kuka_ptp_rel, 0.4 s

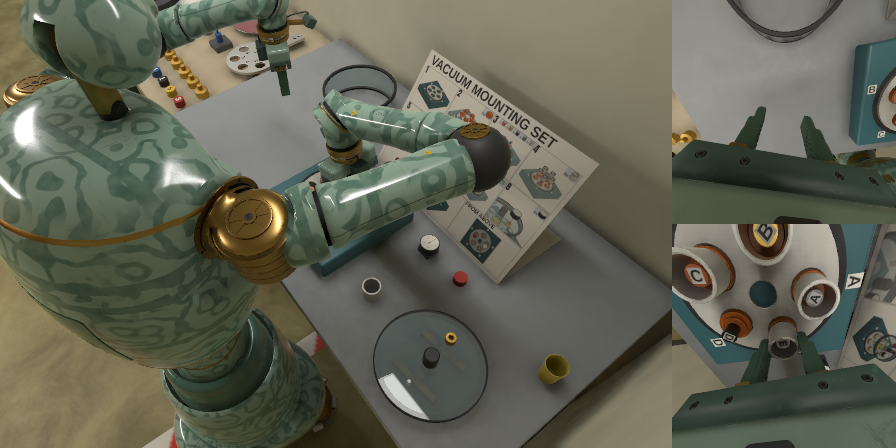R joints 106 41 -111 127 -126 104 -23, 370 -194 92, -5 -21 -98, 97 -25 1, 37. L joints 86 25 -69 89 127 -133 66, 530 120 166, 1 0 -100, -69 -72 -1, 50. Torso joints 296. Base. Camera -126 -537 842, 45 37 -81, 57 -82 -6

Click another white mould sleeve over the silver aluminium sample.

R: PTP_REL {A1 -1.33, A2 0.12, A3 -0.81, A4 -0.57, A5 -1.19, A6 -1.14, A7 0.26}
R: GRIP(26.8)
L: PTP_REL {A1 0.07, A2 -0.23, A3 -0.01, A4 -0.41, A5 0.00, A6 -0.07, A7 -0.12}
